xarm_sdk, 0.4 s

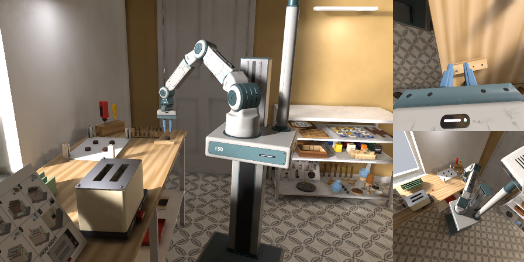R -226 -515 105, 0 0 -100, 32 -95 0, 22. Base. Camera 1325 303 623, -89 -36 -29, -38 92 1
arm.set_servo_cartesian([-226.2, -514.6, 104.6, -179.8, -0.2, 18.8])
arm.set_gripper_position(168)
base.move(0.0, 0.0, 0.0)

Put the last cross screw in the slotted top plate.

arm.set_servo_cartesian([-281.0, -521.1, 71.5, -179.9, 0.0, 18.8])
base.move(0.0, -0.1, 0.0)
